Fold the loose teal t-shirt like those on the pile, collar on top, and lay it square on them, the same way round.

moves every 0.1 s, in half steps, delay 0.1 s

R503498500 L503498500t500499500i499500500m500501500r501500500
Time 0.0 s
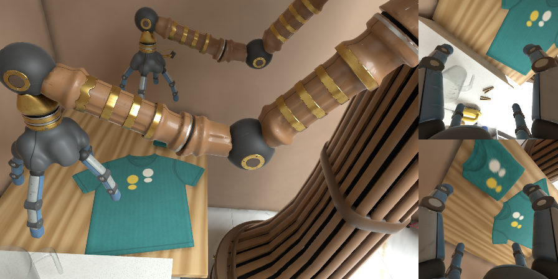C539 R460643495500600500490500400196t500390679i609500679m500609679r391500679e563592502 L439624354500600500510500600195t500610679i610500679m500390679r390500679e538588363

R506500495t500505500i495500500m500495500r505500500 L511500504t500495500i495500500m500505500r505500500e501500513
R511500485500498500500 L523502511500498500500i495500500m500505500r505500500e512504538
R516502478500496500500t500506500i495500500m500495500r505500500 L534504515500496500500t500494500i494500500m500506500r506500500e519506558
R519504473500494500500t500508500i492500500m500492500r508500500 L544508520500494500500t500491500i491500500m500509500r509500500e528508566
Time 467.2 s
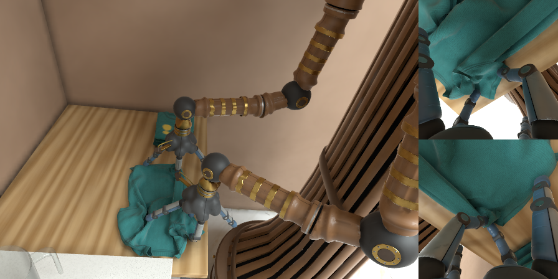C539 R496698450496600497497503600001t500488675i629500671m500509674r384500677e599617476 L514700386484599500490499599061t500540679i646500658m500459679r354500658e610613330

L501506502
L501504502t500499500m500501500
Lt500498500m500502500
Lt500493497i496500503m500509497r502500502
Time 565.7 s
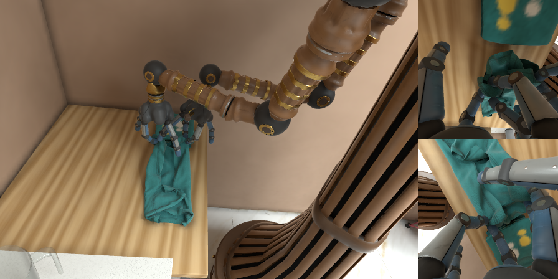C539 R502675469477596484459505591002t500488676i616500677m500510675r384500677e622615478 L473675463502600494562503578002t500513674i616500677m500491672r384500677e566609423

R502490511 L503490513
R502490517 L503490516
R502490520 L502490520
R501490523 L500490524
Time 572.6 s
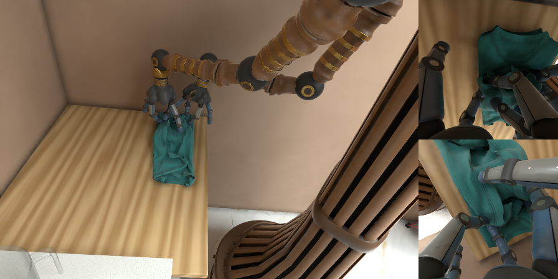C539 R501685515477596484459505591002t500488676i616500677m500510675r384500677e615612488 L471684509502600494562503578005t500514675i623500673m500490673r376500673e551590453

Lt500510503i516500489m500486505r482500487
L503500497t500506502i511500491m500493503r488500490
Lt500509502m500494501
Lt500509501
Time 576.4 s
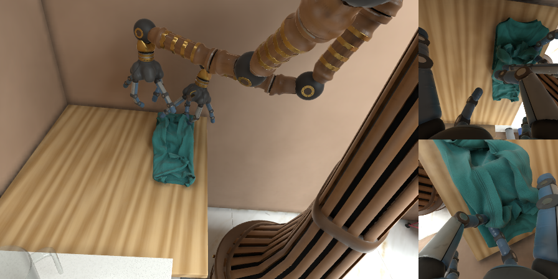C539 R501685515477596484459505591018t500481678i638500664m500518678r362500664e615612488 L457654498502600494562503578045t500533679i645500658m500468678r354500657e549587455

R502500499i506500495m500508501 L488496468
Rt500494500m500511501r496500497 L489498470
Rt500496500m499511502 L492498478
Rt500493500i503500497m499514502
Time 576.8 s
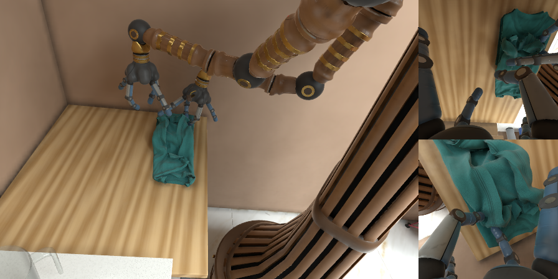C539 R501685515477596484459505591032t500474679i644500660m501525678r354500657e615612488 L454653491502600494562503578045t500533679i645500658m500468678r354500657e548588453

Rm499512501
Rt500497500m499511502
L502498499
Rt500503499i502500498m499499500r501500501
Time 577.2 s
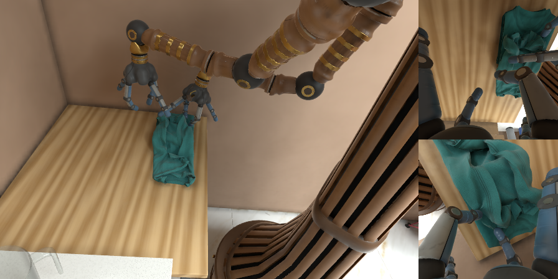C539 R501685515477596484459505591046t500469679i644500660m500534678r354500657e615612488 L453654491502600494562503578045t500533679i645500658m500468678r354500657e548588453

R502496499t500508497i499500501m500490497r506500505
R502490499t500512494i495500504m500483493r507500506
R502484499t500510495i492500506m500483493r508500506
R502478499t500505498i491500507m500492497r508500506
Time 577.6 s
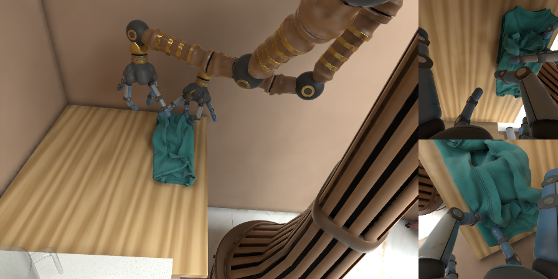C539 R501683515477596484459505591021t500480673i638500664m500520672r360500663e615612488 L453654491502600494562503578045t500533679i645500658m500468678r354500657e548588453

R503476497t500488505i508500493m500512506r494500495
R503474497t500487506
R503472497
R503472497
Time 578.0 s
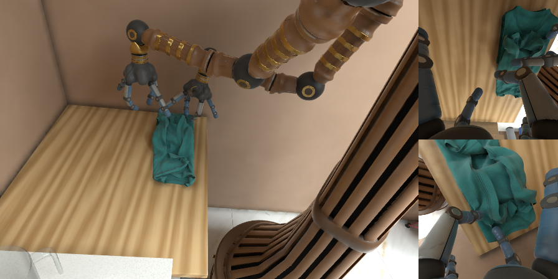C539 R501677515477596484459505591042t500469679i645500658m500530678r355500659e615612488 L453653491502600494562503578045t500533679i645500658m500468678r354500657e548588453

R505474496i501500499
R506474495
R509474492
R511476491
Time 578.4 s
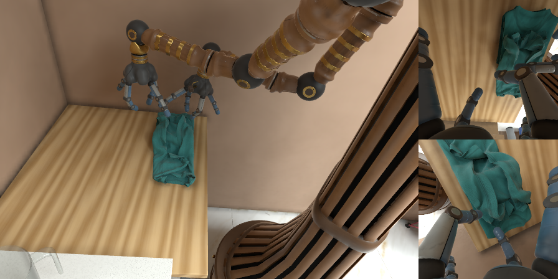C539 R503672514477596484459505591044t500468679i646500657m500531678r355500658e616613487 L453654491502600494562503578045t500533679i645500658m500468678r354500657e548588453

R511480491
R509484492
R508488493
hold
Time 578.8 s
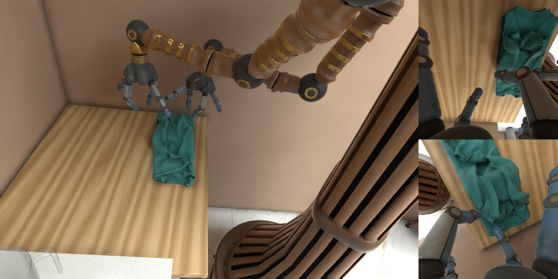C539 R504668512477596484459505591044t500468679i646500657m500531678r355500658e618613487 L453653491502600494562503578045t500533679i645500658m500468678r354500657e548588453

hold
hold
Rt500496501i498500502m500504502r501500501
Rt500478506i490500508m500523507r509500508
Rt500460508i477500516m500548507r522500515
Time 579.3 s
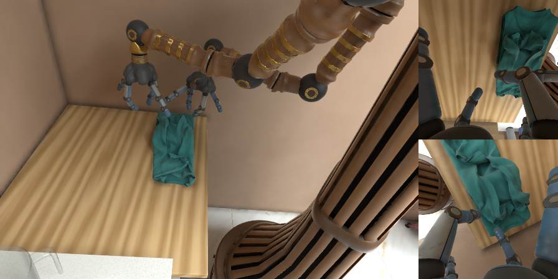C539 R504668512477596484459505591057t500461681i643500660m500538681r356500660e618613487 L453654491502600494562503578045t500533679i645500658m500468678r354500657e548588453

Rt500439501i469500518m500554503r531500518
Rt500452497i474500514m500553495r526500514
Rt500468493i484500507m500537492r514500505
Rt500484495m500521494r505500501
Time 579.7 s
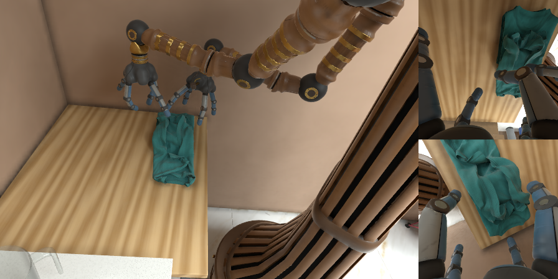C539 R504668512477596484459505591182t500399682i612500678m500601682r388500679e618613487 L453654491502600494562503578045t500533679i645500658m500468678r354500657e548588453

Rt500490497r502500500
hold
R499498496t500503499i495500500m500497500r505500500 L503498495
R495498491502504499500 L502498485
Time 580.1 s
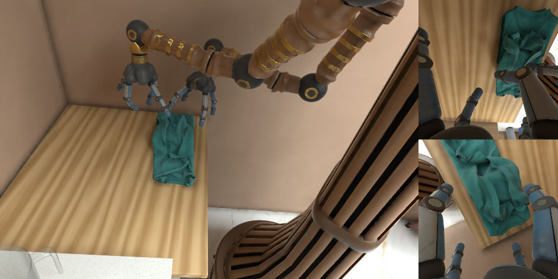C539 R504668512477596484459505591196t500391679i608500679m500608679r391500679e618613487 L454653490502600494562503578045t500533679i645500658m500468678r354500657e548589453

R491498484502506496500i497500500r503500500 L500498473
R487498479503508495500t500504500i496500500m500496500r504500500 L499500466
R484498479505510493500t500507500i492500500m500493500r508500500 L500500463
R482498476503510492500t500510500i489500500m500489500r511500500 L500500460
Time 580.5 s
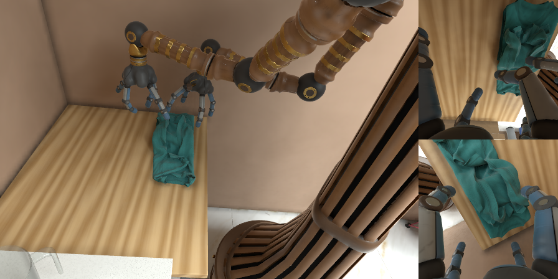C539 R501669509480597487465505593184t500398679i601500679m500602680r399500679e615612486 L453654484502600494562503578045t500533679i645500658m500468678r354500657e549591450

R482498476503510492500t500509500i489500500m500490500r511500500 L500500457
R483500475505512493500t500507500i489500500m500490500r511500500 L503502455
R483498475505512493500t500505500i489500500m500490500r511500500 L504502454
R483498475503514492500t500505500i489500500m500490500r511500500 L505502451
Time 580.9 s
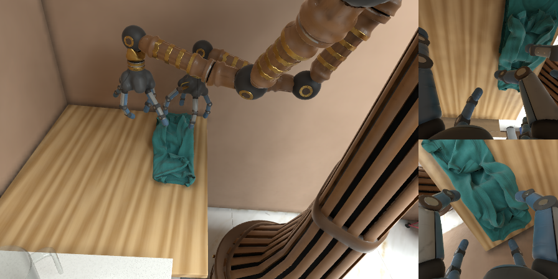C539 R497669504485599492473504596160t500409679i587500679m500589679r413500679e609610486 L453654475502600494562503578045t500533679i645500658m500468678r354500657e551595445

R482500476503514492500t500507500i489500500m500490500r511500500 L505504451
R482500476505514490500t500508500i489500500m500490500r511500500 L506504452
R483500478505514490500t500509500i489500500m500490500r511500500 L506504449
R483498478505514490500t500509500i488500500m500489500r511500500 L507504451
